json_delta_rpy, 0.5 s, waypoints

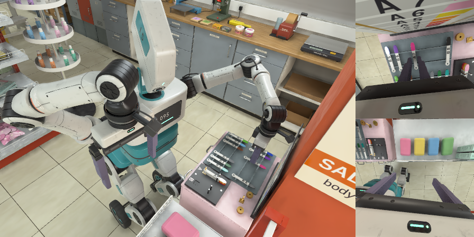R 337 -285 307, 0 0 -100, 0 -100 0, 128. L 480 236 31, 0 0 -100, 16 -99 0, 20. Base. Camera 645 -452 785, -51 54 -67, 69 72 6

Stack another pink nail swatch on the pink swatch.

{"right": {"position": {"x": -0.1, "y": 0.0, "z": 0.0}}, "left": {"position": {"x": 0.0, "y": -0.3, "z": -11.5}}, "base": {"forward": -0.1, "left": 0.0, "turn_left": 0.0}}
